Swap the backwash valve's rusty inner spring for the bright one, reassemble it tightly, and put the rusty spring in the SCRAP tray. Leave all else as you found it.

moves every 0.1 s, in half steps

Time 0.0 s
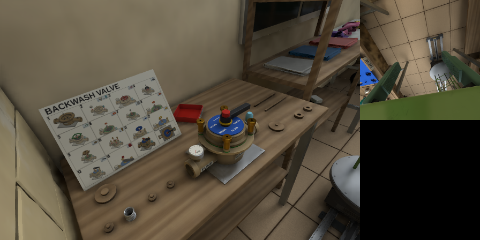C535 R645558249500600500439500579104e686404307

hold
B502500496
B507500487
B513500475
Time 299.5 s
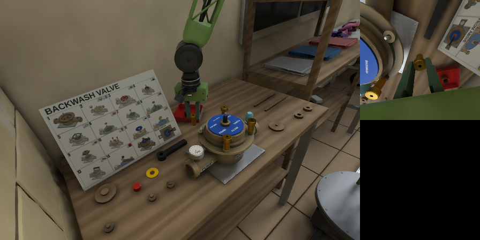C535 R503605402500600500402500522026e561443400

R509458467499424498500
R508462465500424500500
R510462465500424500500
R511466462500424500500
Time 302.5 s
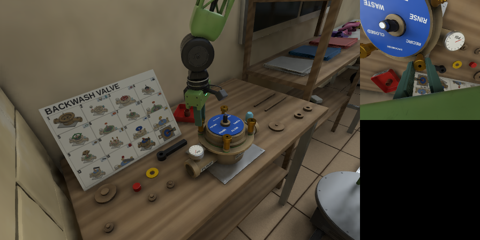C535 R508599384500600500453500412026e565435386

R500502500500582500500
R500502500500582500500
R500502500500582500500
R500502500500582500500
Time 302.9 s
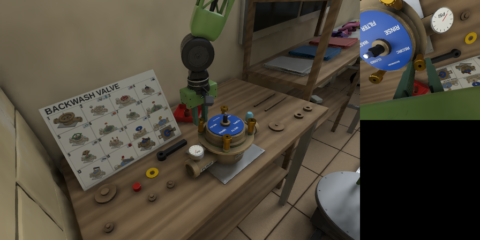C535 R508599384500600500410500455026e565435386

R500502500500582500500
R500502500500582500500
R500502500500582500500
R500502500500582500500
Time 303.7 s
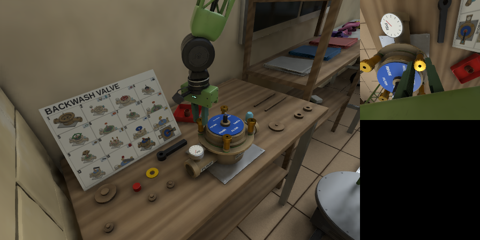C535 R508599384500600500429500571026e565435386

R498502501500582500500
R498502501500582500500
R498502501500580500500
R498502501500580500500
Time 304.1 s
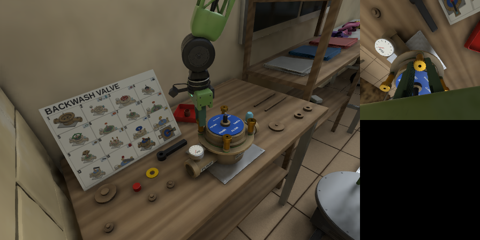C535 R508599383500600500483500599026e565435386

R498502501500582500500
R498502501500582500500
R498502501500582500500
R496502502500582500500
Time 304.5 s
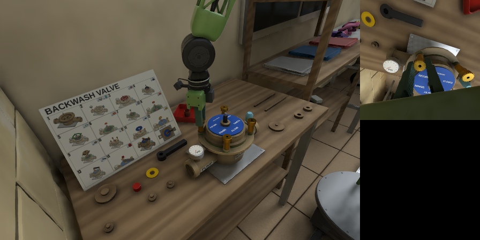C535 R508599383500600500544500590026e565435386

R496502502500582500500
R496502502500582500500
R497504503500582500500
R497504503500582500500
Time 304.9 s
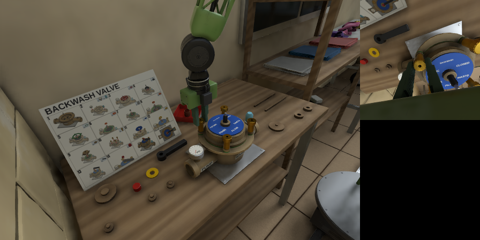C535 R508599383500600500588500548026e565435386

R499504503500582500500
R499504503500582500500
R499504503500582500500
R499504503502582499500
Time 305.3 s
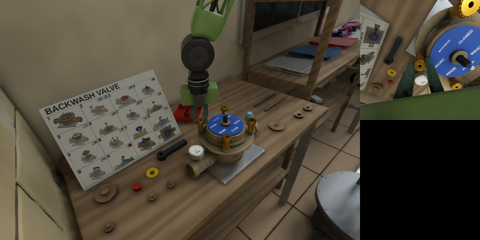C535 R508599383500600499599500487026e565435386

R499504503502582499500
R499504503500580500500
R499504503500580500500
R500504504502582499500
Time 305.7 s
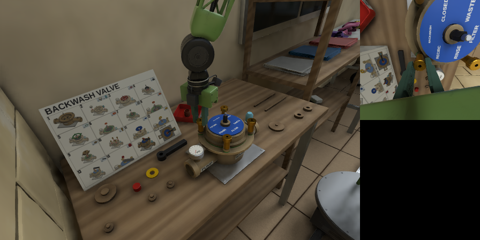C535 R508599383500600499574500433026e565435386

R500504504502582499500
R501504502500582500500
R501504502500572500500
R501504502502540499500
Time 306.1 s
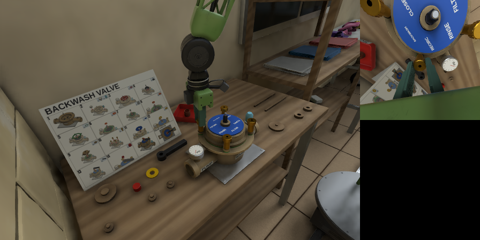C535 R508599383500600500527500404026e565435386

R501504502502512499500
hold
hold
R501504502500464500510
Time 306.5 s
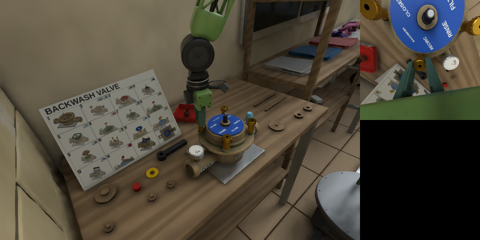C535 R508599383500600500528500404026e565435386

R501502502500430500508
R501502502500418500500
R502500499500418500500
R502500499500418500500
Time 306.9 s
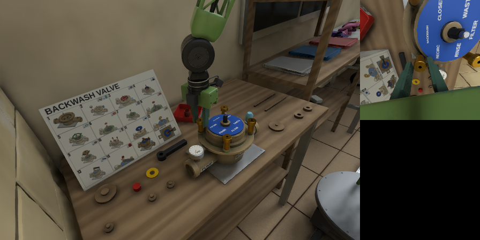C535 R508600384500600500578500438034e565435386

R500500500500418500500
R500500500500418500500
R500500500500418500500
R500500500500418500500
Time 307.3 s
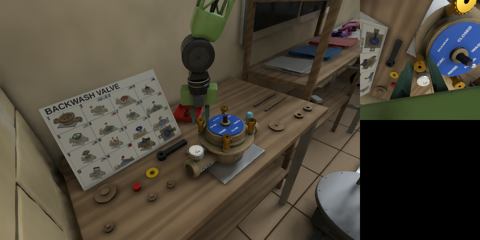C535 R508600384500600500600500495034e565435386

R500500500500418500500
R500500500500420500500
R500500500500420500500
R500500500500418500500
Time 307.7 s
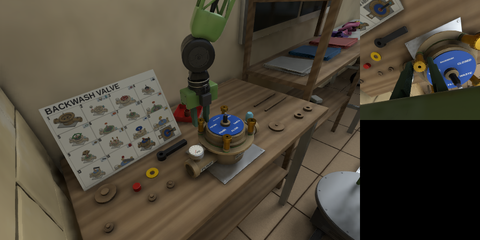C535 R508600384500600500584500554034e565435386

R500500500500418500500
R500500500500418500500
R500500500500418500500
R500500500500418500500
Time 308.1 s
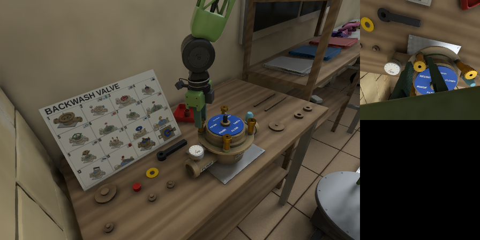C535 R508600383500600500537500593034e565435386

R500500500500418500500
R500500500500418500500
R500500500500420500500
R500500500500420500500
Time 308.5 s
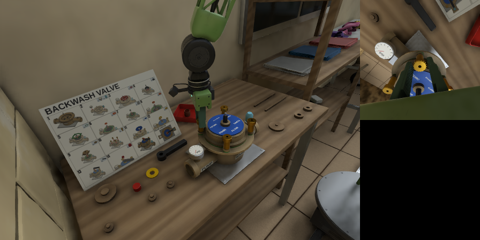C535 R508600383500600500476500597034e565435386

R500500500500418500500
R500500500500418500500
R500500500500418500500
R500500500500418500500
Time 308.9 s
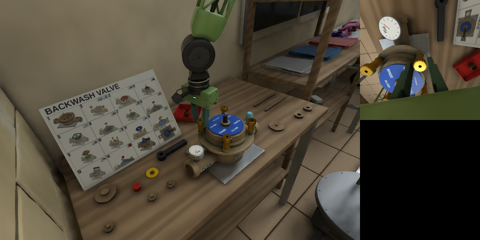C535 R508600383500600500424500565034e565435386

R500500500500418500500
R500500500500418500500
R500500500500418500500
R500500500500420500500
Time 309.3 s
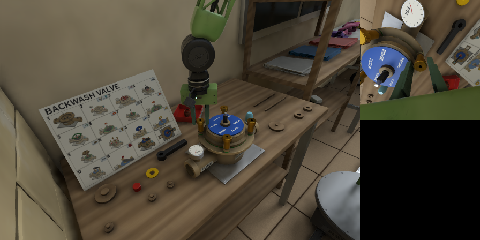C535 R508600383500600500400500509034e565435386

R500500500500420500500
R500500500500418500500
R500500500500418500487
R500500500500462500500
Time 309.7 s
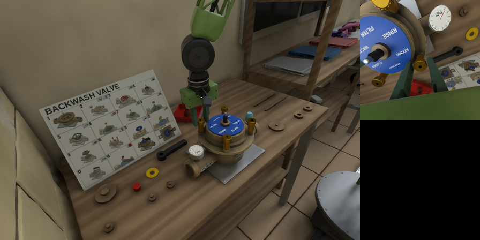C535 R508599383500600500412500453031e565435386

R500500500500528500500
R501500502500570500500
R501500502502582499500
R501500502502582499492
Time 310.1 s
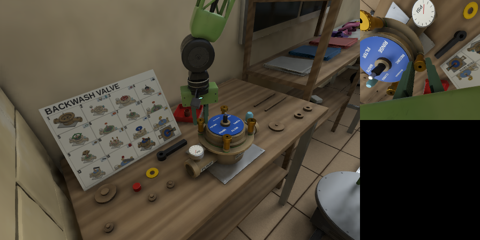C535 R508600383500600500400500500026e565435386

R500500500500582500500
R500500500500582500500
R501500502500582500500
R501500502500582500500
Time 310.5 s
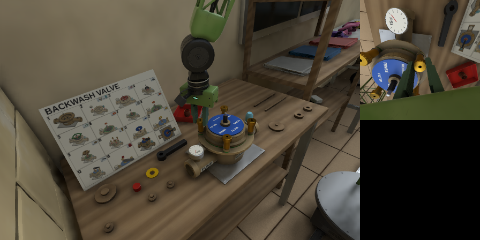C535 R508600383500600500419500558026e565435386

R501500502500582500500
R501500502500582500500
R501500502500582500500
R501500502500582500500
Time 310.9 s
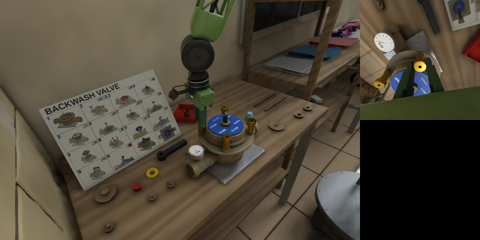C535 R508600383500600500468500595026e565435386

R501500502500582500500
R501500502500582500500
R501500502500582500500
R501500502500582500500
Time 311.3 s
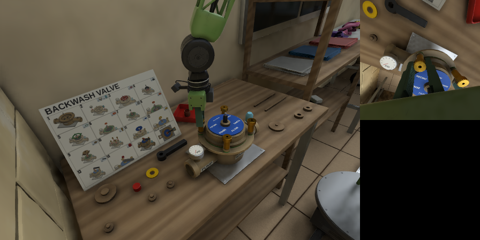C535 R508600383500600500529500596026e565435386

R501500502500582500500
R501500502500582500500
R500500500500582500500
R500500500500582500500
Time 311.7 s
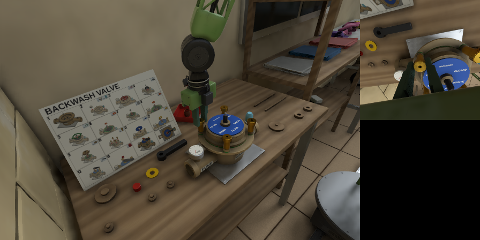C535 R508600383500600500580500561026e565435386

R501500502500582500500
R501500502500582500500
R501500502500580500500
R500500500500580500500
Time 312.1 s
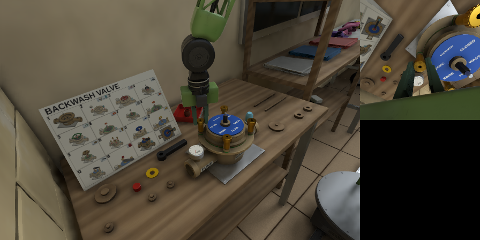C535 R508600383500600500600500504026e565435386

R500500500500582500500
R500500500500582500500
R500500500500582500500
R500500500500582500500
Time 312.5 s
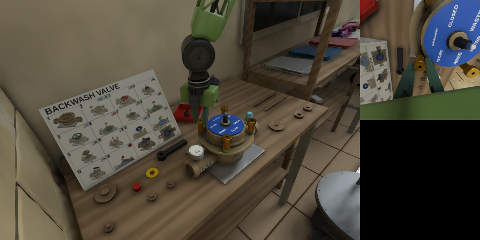C535 R508600383500600500583500445026e565435386

R500498500500582500500
R500498500500582500500
R500498500500582500500
R500498500500572500500
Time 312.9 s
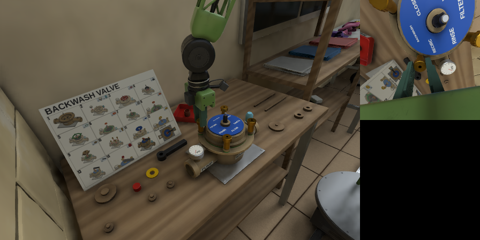C535 R508600383500600500536500407026e565435386

R500498500500540500500
R500498500500512500500
hold
hold
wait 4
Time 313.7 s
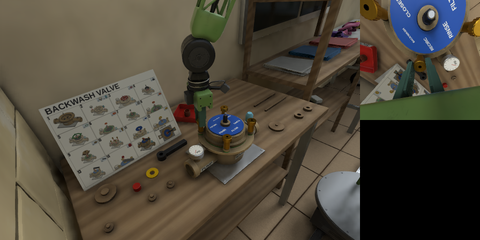C535 R508600383500600500526500403026e565435386

R500496500500466500510
R500496500500432500508
R501498502500418500500
R501502502500418500500
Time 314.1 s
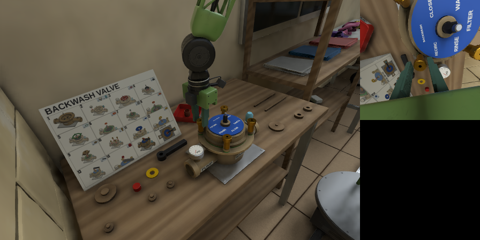C535 R508599384499600500568500427034e565435386

R500502500500418500500
R499500498500418500500
R500500500500418500500
R500500500500418500500
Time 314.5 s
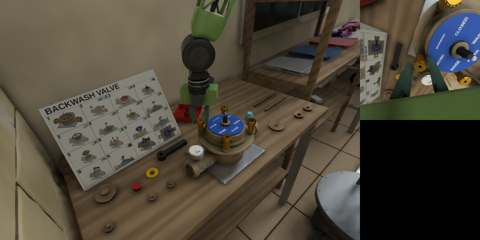C535 R508599384499600500598500480034e565435386

R500500500500420500500
R500500500500420500500
R500500500500418500500
R500500500500418500500
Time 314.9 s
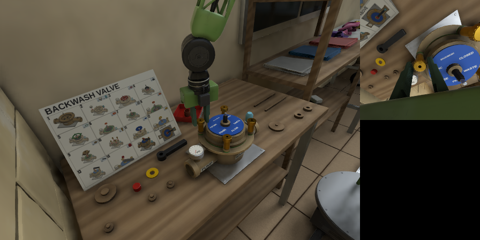C535 R508599384500600500591501540034e565435386

R500500500500418500500
R500500500502418499500
R500500500502418499500
R500500500500418500500
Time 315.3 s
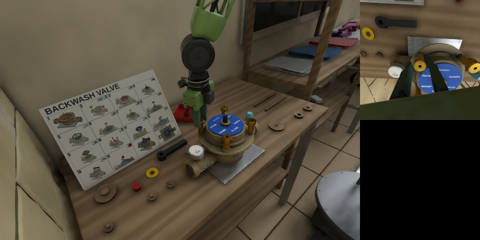C535 R508599383500600500551500586034e565435386

R501500502500418500500
R500500500500420500500
R499500498499420498500
R500500500499418498500
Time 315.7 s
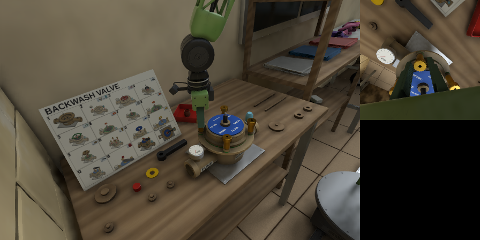C535 R508599383501600500492500600034e565435386

R501500502500418500500
R500500500500418500500
R500500500500418500500
R500500500500418500500
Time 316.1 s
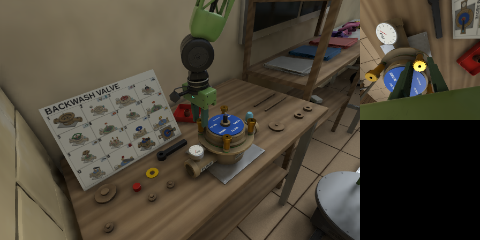C535 R508599384500600500435500576034e565435386

R500500500500418500500
R500500500500418500500
R500500500500420500500
R500500500500420500500
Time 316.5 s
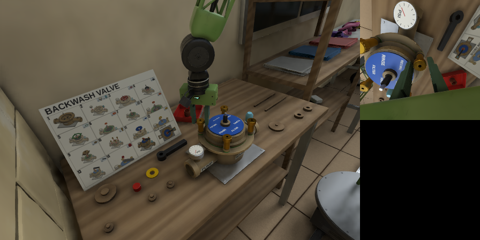C535 R508599384500600500403500524034e565435386

R500500500500418500500
R500500500500418500500
R500500500500418500500
R500500500500418500487
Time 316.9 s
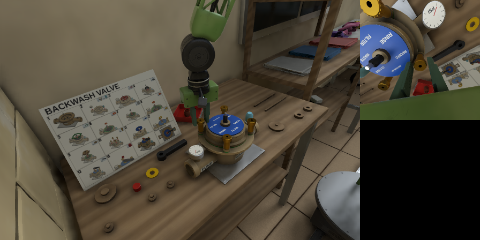C535 R508599384500600500407500463034e565435385

R500500500500462500500
R500500500500528500500
R500500500500570500500
R500500500500582500500
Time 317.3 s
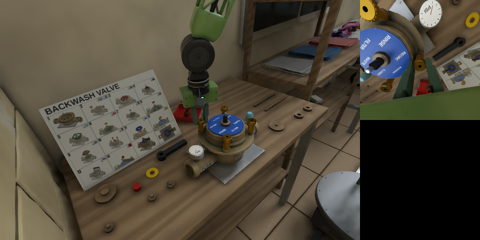C535 R508599384500600500401500485026e565435385

R500500500500582500492
R500500500500582500500
R500498500500582500500
R500498500500582500500
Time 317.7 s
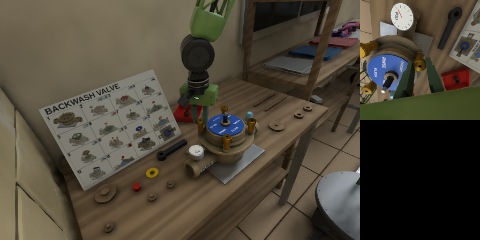C535 R508599384500600500411500545026e565435386

R500498500500582500500
R500498500500582500500
R500498500500582500500
R500498500500582500500
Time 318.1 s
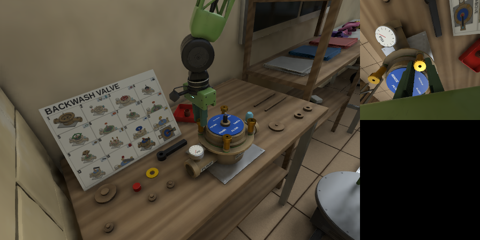C535 R508600383500600500454500589026e565435386

R500498500500582500500
R500498500500582500500
R500498500500582500500
R498498501500582500500
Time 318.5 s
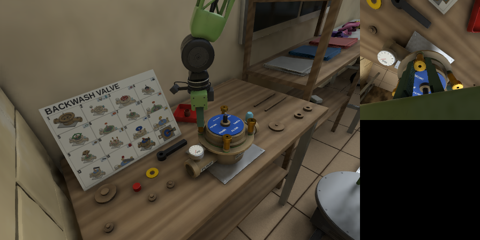C535 R508600383500600500514500599026e565435386

R498498501500582500500
R498498501500580500500
R500498500500580500500
R501498502500582500500
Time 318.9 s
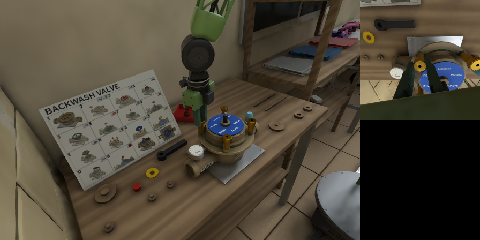C535 R508600383500600499569500572026e565435386

R499498503500582500500
R499498503502582499500
R501498502502582499500
R500498500500582500500
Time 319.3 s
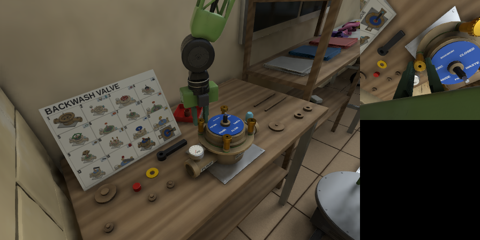C535 R508600383500600500598500519026e565435386

R501498502500582500500
R501498502500582500500
R501498502500582500500
R501498502500582500500
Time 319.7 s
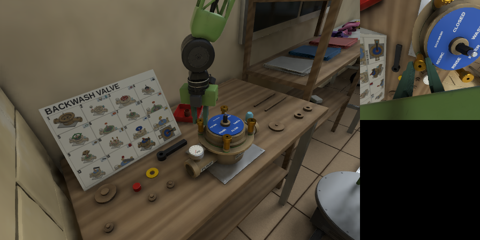C535 R508600383500600500591500458026e565435386

R501498502500582500500
R501498502500582500500
R501498502500582500500
R501498502500582500500
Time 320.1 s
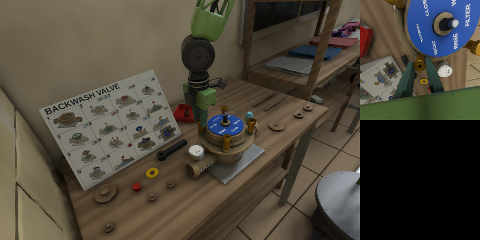C535 R508600383500600500549500413026e565435386

R501498502500570500500
R501498502500540500500
hold
hold
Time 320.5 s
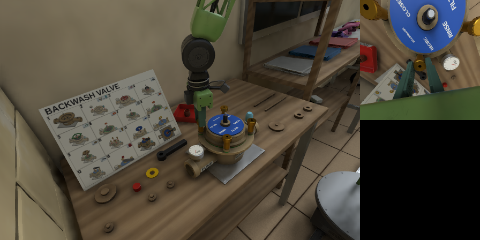C535 R508600383499600500525500403026e565435386

R501498502500466500510
R501498502500430500508
R501498502500418500500
R500500500500418500500
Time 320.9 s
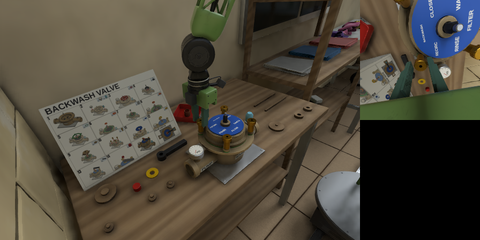C535 R508599384500600500568500426034e565435386

R500500500500418500500
R500500500500418500500
R500500500500418500500
R502500499500418500500
